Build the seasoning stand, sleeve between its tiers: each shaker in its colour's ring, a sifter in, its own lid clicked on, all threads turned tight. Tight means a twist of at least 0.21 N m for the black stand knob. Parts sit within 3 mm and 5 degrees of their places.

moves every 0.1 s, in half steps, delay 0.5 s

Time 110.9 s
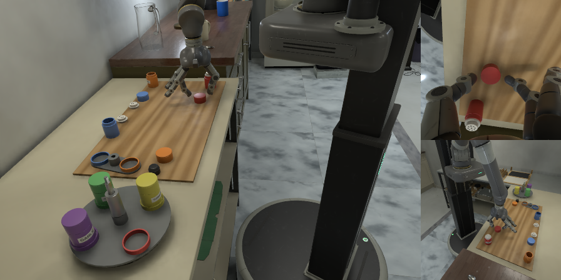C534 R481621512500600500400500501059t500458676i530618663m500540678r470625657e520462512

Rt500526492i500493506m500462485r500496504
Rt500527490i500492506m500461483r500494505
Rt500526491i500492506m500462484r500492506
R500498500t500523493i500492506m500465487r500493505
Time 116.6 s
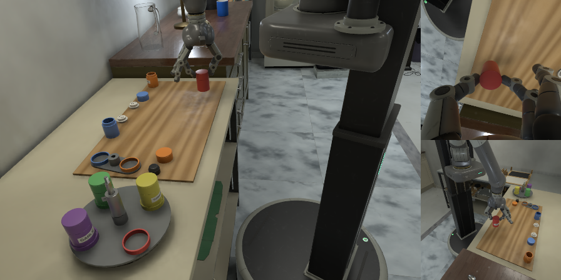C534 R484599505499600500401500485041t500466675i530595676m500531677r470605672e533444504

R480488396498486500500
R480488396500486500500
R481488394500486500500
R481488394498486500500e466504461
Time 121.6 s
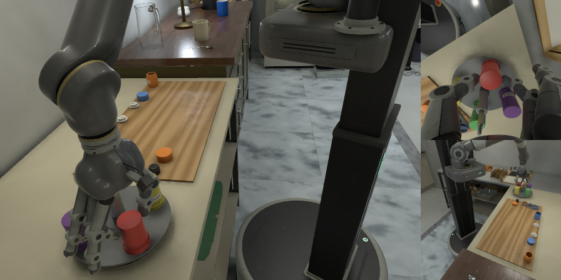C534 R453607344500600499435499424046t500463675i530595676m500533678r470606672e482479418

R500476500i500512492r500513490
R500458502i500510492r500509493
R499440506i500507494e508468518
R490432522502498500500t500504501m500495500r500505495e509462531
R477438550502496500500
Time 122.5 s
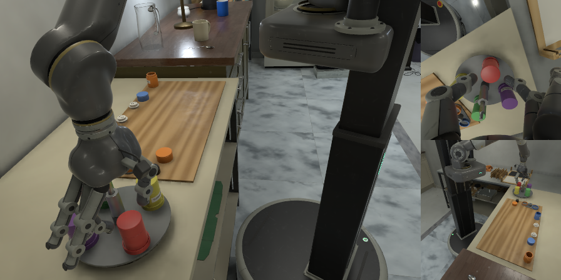C534 R452598344500600499435499424057t500459675i530622659m500539678r470621661e484474420

R461516591500494498500t500505499i500499501m500493499r500504497
R461528589500496500500t500501500i500501499m500502500r500503497
R462534587502494500500e489516553
R462534587502494500500r500501499
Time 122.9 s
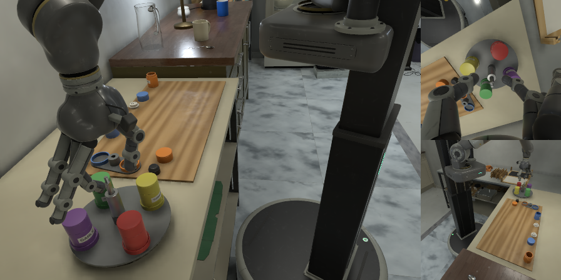C534 R445586361499600500439499421048t500462676i530624657m500534678r470620661e486464436

R460534587500494500500m500502501
R462534587500494500500i500503497
R464538586500496500500
R463544582500496502500
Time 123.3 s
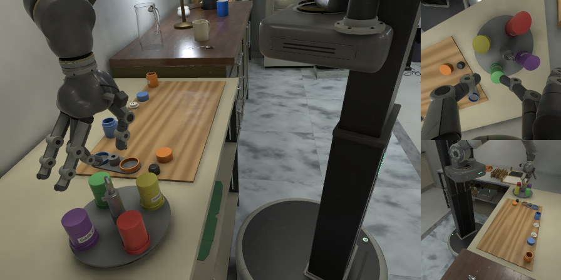C534 R438589378500600499441499419040t500466675i530622659m500529677r470624658e485464445

R467550574502496500500i500504496
R474548562502496500500i500504496
R481542545500496502500
R488534530
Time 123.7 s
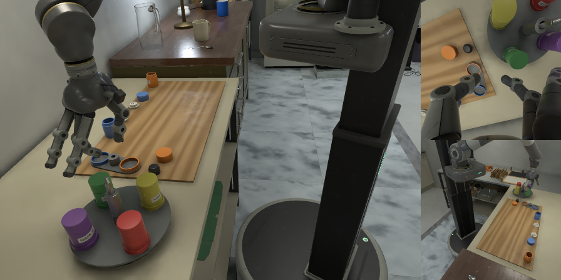C534 R429596397500600500446500416044t500466675i530622659m500533678r470625657e483469456

R492520517
R497508505
R500502500
Re499504504
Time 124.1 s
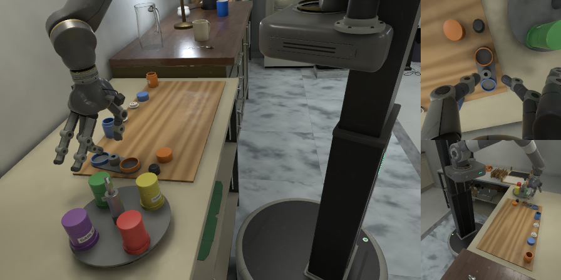C534 R422607413500600500448500414044t500466675i530622659m500533678r470625657e481476464

hold
hold
R500516500
R500534500
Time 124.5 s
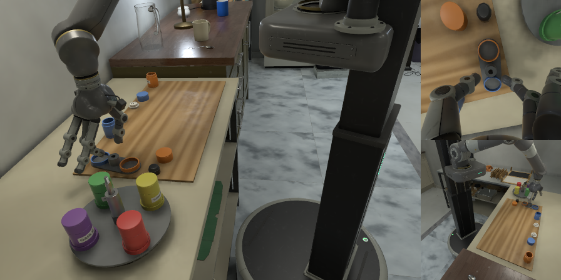C534 R420612418500600499449499414044t500466675i530622659m500533678r470625657e480479466

R502540500
R500536500t500503501i500503497m500495500
R500526500500500500500t500510501m500489500
R502518500t500506499i500502498m500489497r500498502
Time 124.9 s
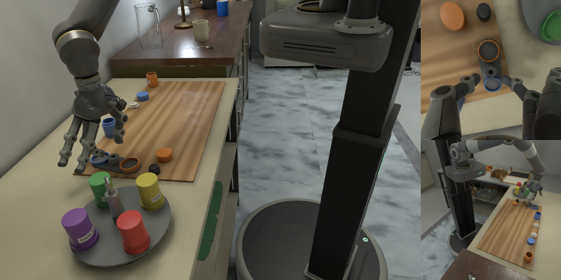C534 R421612418500600500449500414044t500466675i530622659m500533678r470625657e480480466

R500510500t500503500i500503497m500497500r500500501
Rt500504499m500496499
Rt500513496i500501499m500482494r500497503
Rt500522492i500498502m500468486r500493506
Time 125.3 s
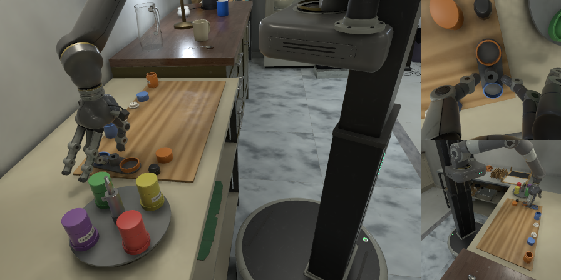C534 R421620418500600500449500414042t500466676i530622660m500532678r470625657e478485465

Rt500525490i500494504m500463483r500491507
Rt500523491i500493505m500466484r500491507
R502498500t500522492i500492506m500468486r500492506
R502490500500498500500t500521492i500492505m500469486r500492505
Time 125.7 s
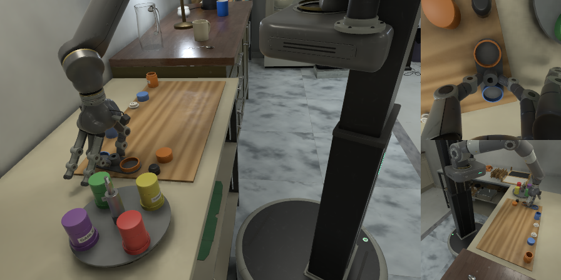C534 R421622418500600500449500414030t500472676i530620661m500525678r470625657e477487465

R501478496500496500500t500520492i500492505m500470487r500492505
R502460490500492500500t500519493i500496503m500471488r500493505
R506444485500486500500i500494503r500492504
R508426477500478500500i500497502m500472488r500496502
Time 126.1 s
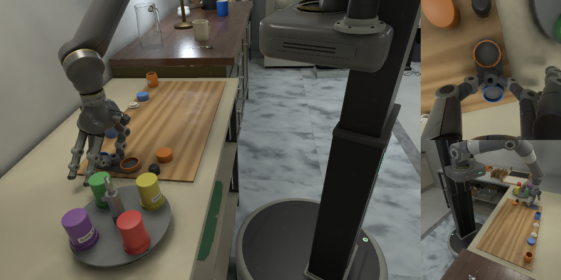C534 R421622418500600500449500414025t500474675i530614666m500523677r470615665e477487465

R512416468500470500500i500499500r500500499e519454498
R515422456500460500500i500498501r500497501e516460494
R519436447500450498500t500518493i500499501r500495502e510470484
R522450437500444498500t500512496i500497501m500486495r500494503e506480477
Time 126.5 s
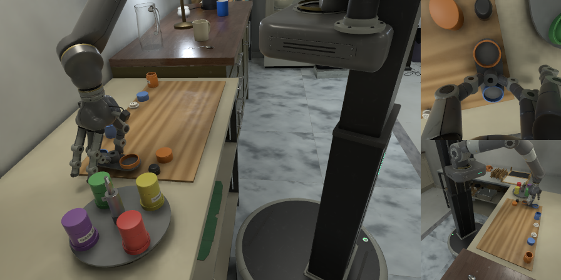C534 R421616416500600500453500411025t500474675i530606671m500523677r470606672e479481465

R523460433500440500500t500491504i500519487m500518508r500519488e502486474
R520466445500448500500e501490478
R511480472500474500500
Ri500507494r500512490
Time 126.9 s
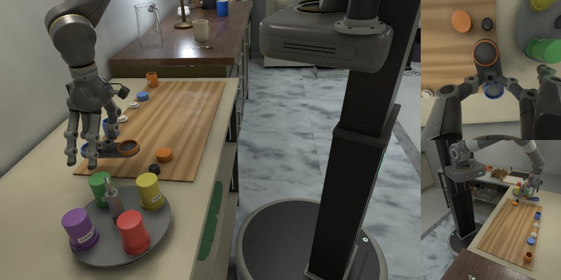C534 R424599408500600499478499402000t500485672i530602674m500504670r470600674e483472463

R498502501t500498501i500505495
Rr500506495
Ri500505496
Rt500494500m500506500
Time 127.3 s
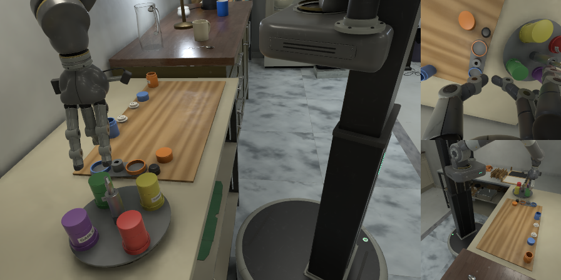C534 R428591396500600500518500402015t500479674i530618663m500518677r470615665e483469459

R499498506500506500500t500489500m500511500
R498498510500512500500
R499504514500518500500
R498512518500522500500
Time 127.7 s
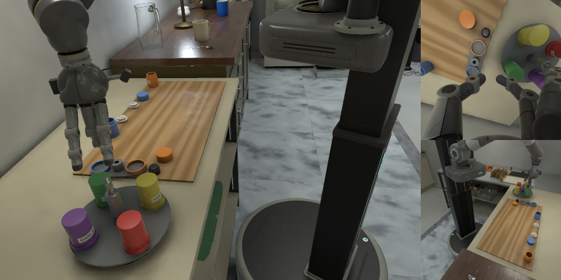C534 R428591396500600500518500402021t500476676i530620661m500521678r470624657e483469459

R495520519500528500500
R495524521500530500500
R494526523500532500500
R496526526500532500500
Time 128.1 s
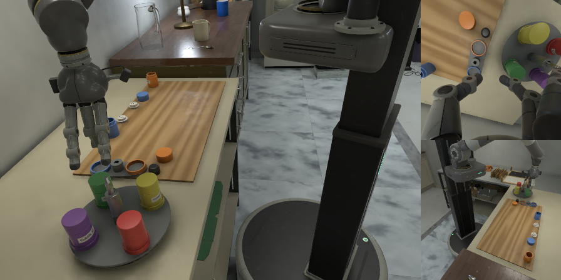C534 R428591397500600499512500401040t500467676i530623658m500531678r470625656e484469460

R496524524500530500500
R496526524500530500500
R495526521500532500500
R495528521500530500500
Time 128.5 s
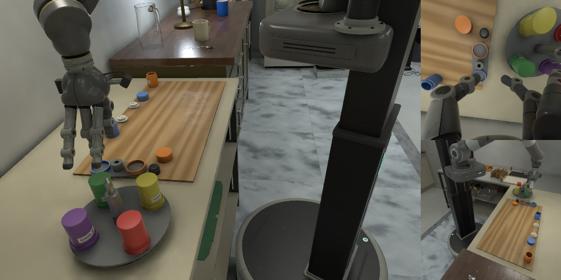C534 R427595401500600500493500400043t500466676i530623658m500532678r470625657e483470461

R498536518500524500500e490522506
R499540512500518500500e489526503
R498536508500512500500e492522500
R499526506e494514499
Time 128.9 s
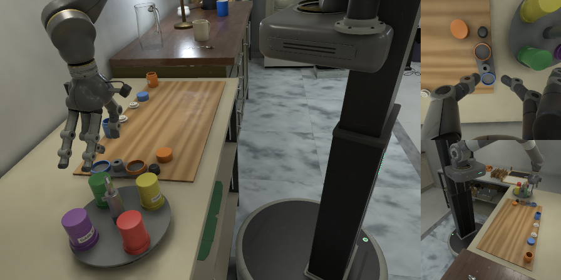C534 R426601407500600500466500406043t500466676i530623658m500532678r470625657e482473462

R500512502501502502500e497506497
hold
hold
hold
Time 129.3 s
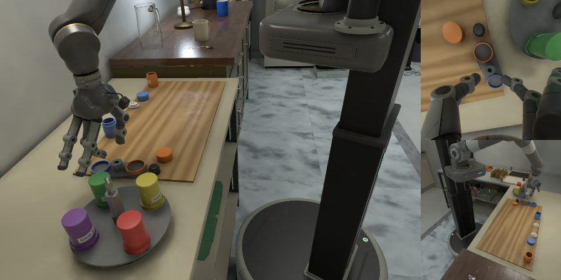C534 R425609410501600500450500413043t500466676i530623658m500532678r470625657e480478462

R500518502
R500536502
R500540500
R500534500t500504500m500496500
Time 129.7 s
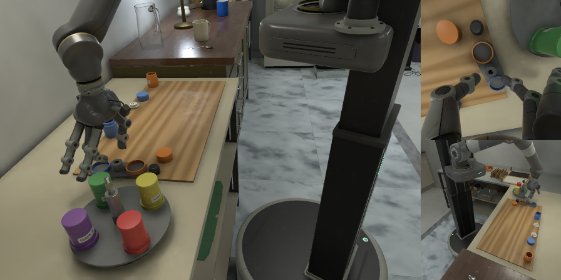C534 R425612411500600501449500414043t500466676i530623658m500532678r470625657e479478462

R502526500t500511500m500489500
R500518500t500506499i500500499m500491498r500498502
R500510500t500502500i500501499m500499500r500500501
Rt500504499m500495499
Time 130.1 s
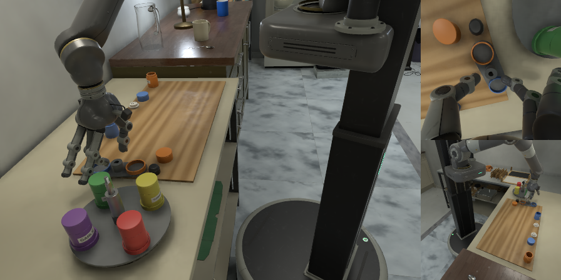C534 R425616411500600500449500414043t500466676i530623658m500532678r470625657e478481461

Rt500515495i500501499m500480493r500495504
Rt500524491i500496503m500465485r500493506
Rt500526489i500493506m500462481r500492507
Rt500525490i500493505m500463482r500494505
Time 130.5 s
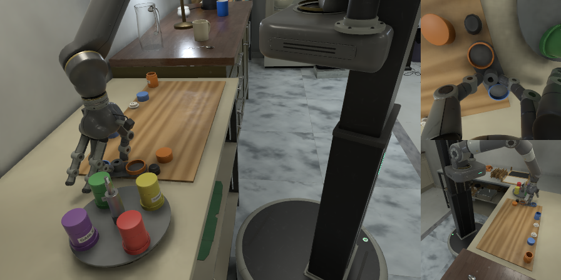C534 R425622411500600500449500414029t500472676i530621660m500525677r470624657e477485460

R500498502t500523491i500495504m500465484r500495504
R500488500i500496503r500495503
R500476500t500522492i500494504m500466485r500497502
R500458498500498500500i500497502r500497502
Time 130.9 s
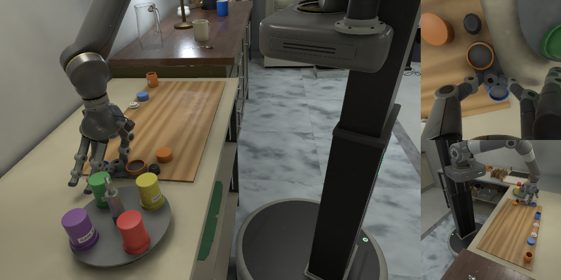C534 R425622411500600500449500414026t500474675i530619662m500523677r470618663e477485460

R503440497t500521492m500467485r500495503
R504416491498492500500i500499501r500496502
R506406483500484498500t500520492m500468486
R511416464500468498500i500499500r500497502e519458497
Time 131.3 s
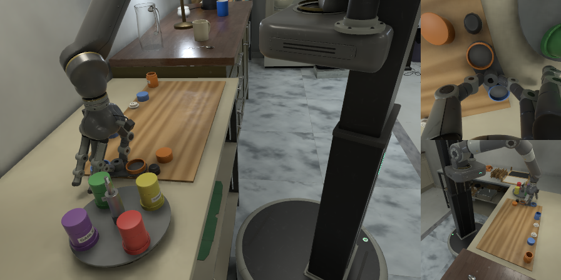C534 R425621411500600500449500414025t500474675i530611668m500523677r470610669e477485460

R518434443500450498500i500501499r500495502e511474488
R521446433500440500500i500500499r500496502
R522452427500438500500t500520493i500496502
R524458428500436498500i500494503r500496502
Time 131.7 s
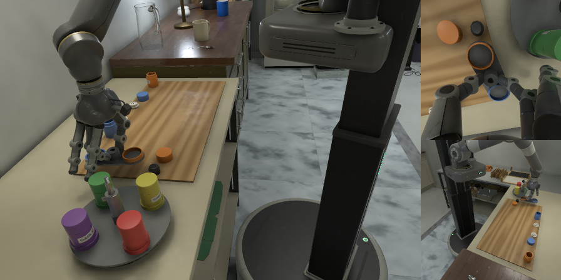C534 R425606409499600500453500412025t500475675i530607671m500523677r470604672e482472462

R525462426500436498500i500493504m500469487r500496501
R523470425500436500500
R525476424500434500500t500519493i500496502r500497501
R525478424500432500500e493510463
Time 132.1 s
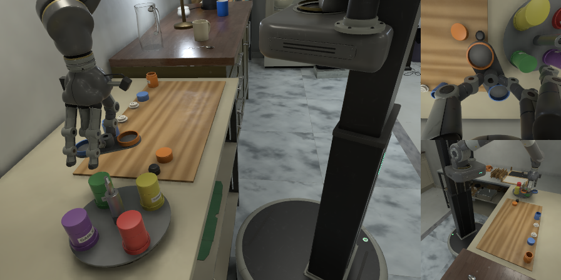C534 R429592397499600500490500401025t500475675i530606671m500523677r470600674e484467458

R523480423500432500500e493512463
R521486433500440500500i500498500m500470487
R520494443500452500500
R514504460500466502500
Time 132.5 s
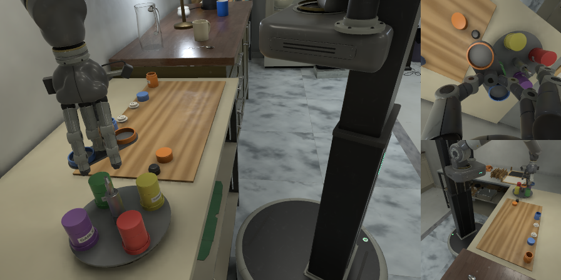C534 R434584380500600500539500408025t500475675i530599675m500523677r470596675e484466450

R508510475498478501500
R505508489498488500500
hold
hold
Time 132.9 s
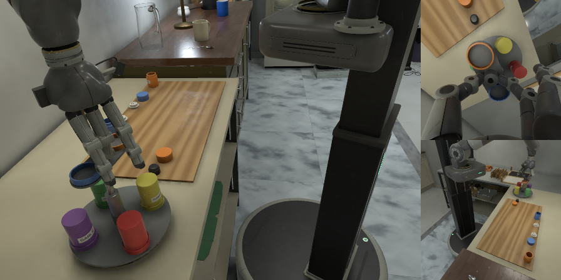C534 R439581366500600500574500433025t500475675i530596676m500523677r470594676e483468443

hold
R500504500500502500500
R500510500500504500500
R500516500
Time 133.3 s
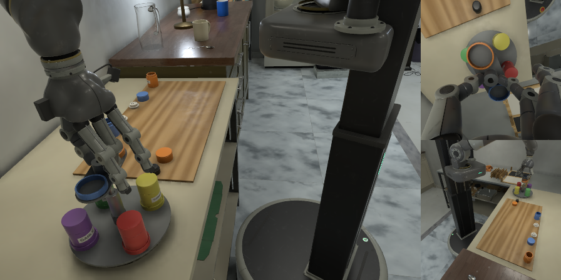C534 R441582360500600500586500449025t500475675i530595676m500523677r470594676e482470439

R500518500
R500520502
R500520502
R500518500
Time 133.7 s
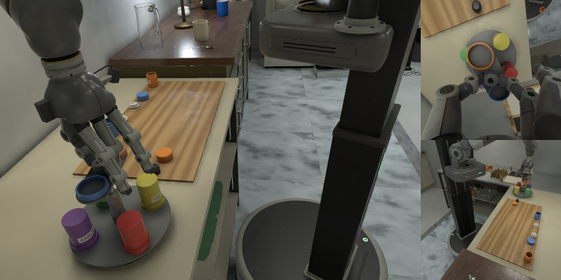C534 R441583360500600500585500447025t500475675i530595676m500523677r470594676e482471439

R500516500
hold
R500502500
hold
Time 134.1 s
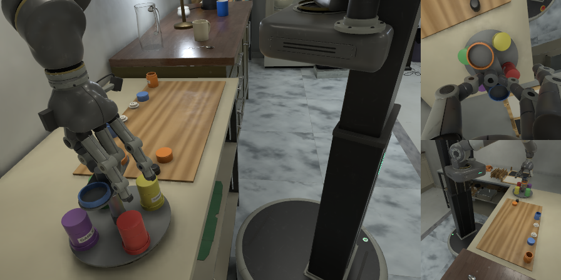C534 R441587360500600500585500447025t500475675i530595676m500523677r470594676e481473439

hold
R500514500
R502526500
R501528502
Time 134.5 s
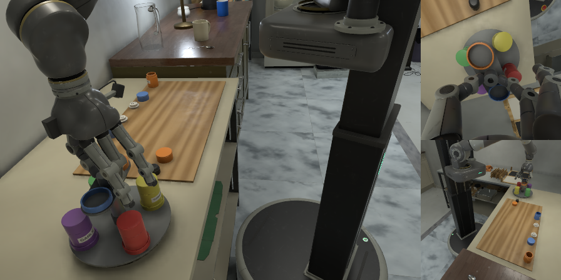C534 R441590360500600500585500447025t500475675i530595676m500523677r470594676e480474438

R500522502
R500512500
hold
hold
Rt500514495i500499501m500477491
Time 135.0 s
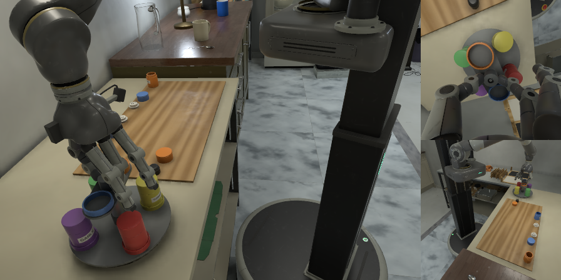C534 R441594360500600500585500447025t500475675i530595676m500523677r470594676e479477437

R500500500t500505499i500499500m500492498
Rt500499500i500500499m500501500
R502500500t500498500i500501500m500502500
Rt500497500i500501500m500503500
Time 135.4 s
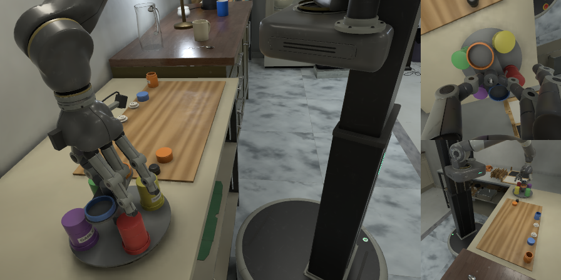C534 R441596360500600500585500447026t500474675i530595676m500523677r470594676e479478437

Rt500496500m500503500
Rt500493500i500514493m500506500r500514493
R500498500t500495500i500517491r500520489
R500490500i500516490r500522486e501500504
R500476502i500515489r500516489e502492507
R501462511i500512490r500511492e509476515
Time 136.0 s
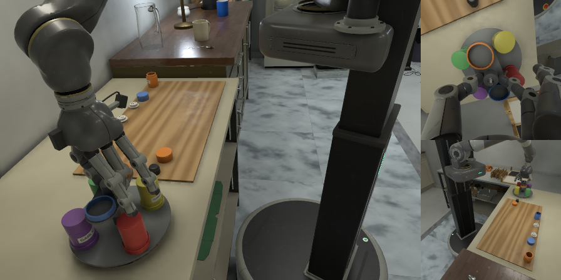C534 R441596360500600500585500447031t500472675i530596676m500526677r470594676e479478437

R505450522500498500500i500510492r500507494e512466526
R511468546500494500500t500502500i500504497m500497500r500502498
R517502572500490500500t500505499i500497503m500493499r500499501
R520530585500490498500t500502500i500499500m500498500r500502498
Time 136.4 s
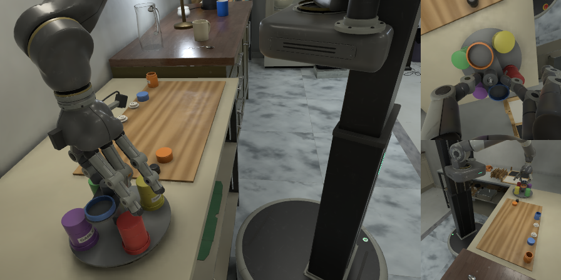C534 R441595360500600500585500447042t500466676i530613666m500532678r470615664e479477438

R520538585500490498500t500499501i500501499m500502501r500504496
R519542583500490500500t500498501r500504497
R519546581500490500500r500504496e505504555
R520550579500490500500t500499500r500502498e502512552
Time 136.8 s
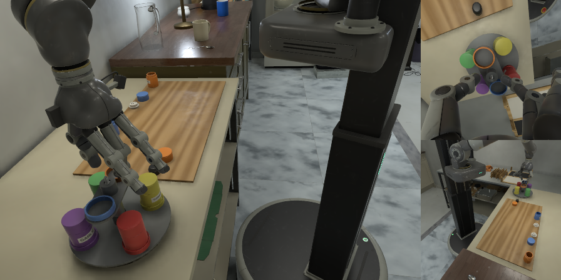C534 R442587367499600500587500450041t500466676i530624657m500531677r470622660e482470447

R520552577500490498500e501514548
R516554568502492500500e499516537
R512552552502494500500e496520524
R510544535500496500500
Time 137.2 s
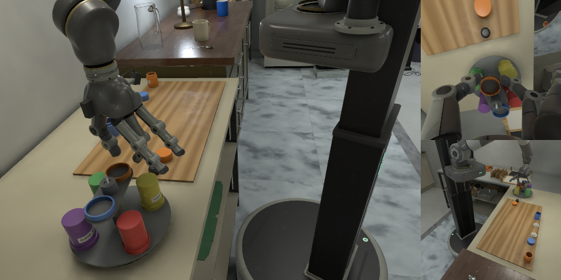C534 R447596386500600500590500457040t500467676i530624657m500531678r470623658e483469459

R505532522
R503520513
hold
hold
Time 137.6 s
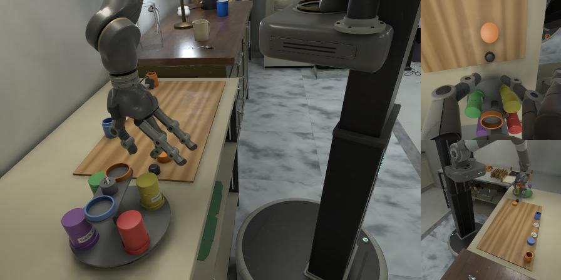C534 R451608401500600500593500463041t500466676i530624657m500531678r470625657e483473468

R500502500
R500518500
R500534498
R500540498
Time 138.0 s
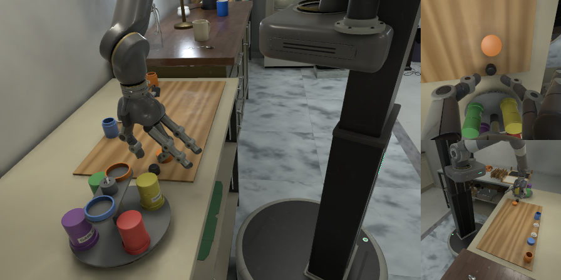C534 R452614406500600500594500465041t500466676i530624657m500531678r470625657e482475469

R502534499t500505500m500495500
R502526500t500511500
R500518502t500505500m500495500
R500510500t500506500m500495500
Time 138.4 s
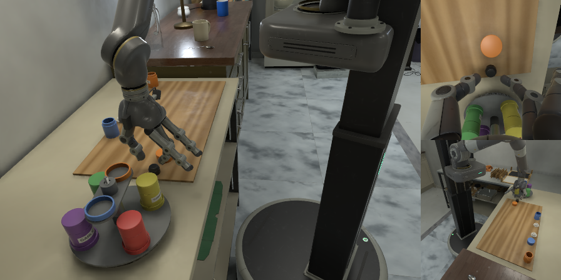C534 R452617406500600500594500465041t500466676i530624657m500531678r470625657e482476469

Rt500501500m500499500
Rt500510497i500497503m500486495r500497503
Rt500518493i500493506m500473489r500493506
Rt500522491i500493506m500467486r500493506
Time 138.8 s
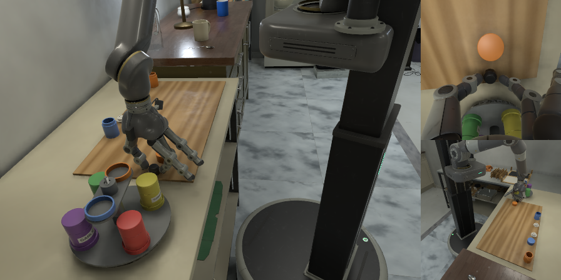C534 R452624405500600500593500464030t500473676i530624657m500527678r470625657e479482467

Ri500492506m500470487r500492506
R500498500t500520492i500492506r500492506
R500490500500498500500t500519493i500492506r500492506
R499478496i500492505r500492505
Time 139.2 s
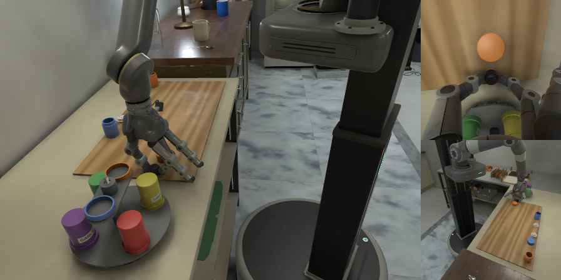C534 R452624405500600500593500465027t500474676i530623658m500525678r470623658e479482466

R497462489500496500500i500492505m500471488r500492505
R495450480500492500500i500493504r500493504
R492438467500484498500i500493504r500493504e510474494
R489430454500478498500e509474488
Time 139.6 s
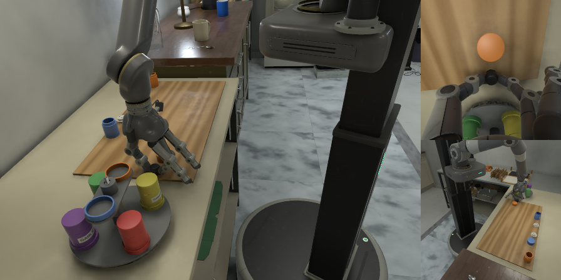C534 R452624405500600500594500465025t500476675i530613666m500524677r470613666e479482466

R488426448500478500500i500496502r500495502e509472480
R489426444500478500500e508472475
R487428443500476500500i500497501r500497501e507476473
R487432443500474500500r500496501e505482470
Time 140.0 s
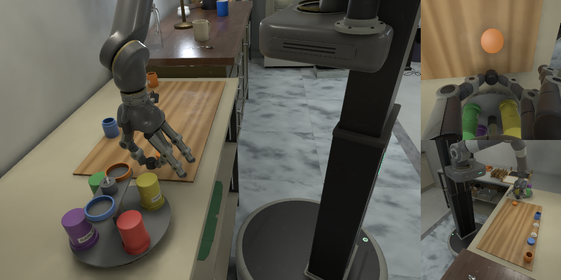C534 R451613401500600500596500472025t500476675i530603673m500524678r470603673e481476466

R485444436500472500500i500497501
R484458430500470500500
R483468426500468500500
R481470425500468500500
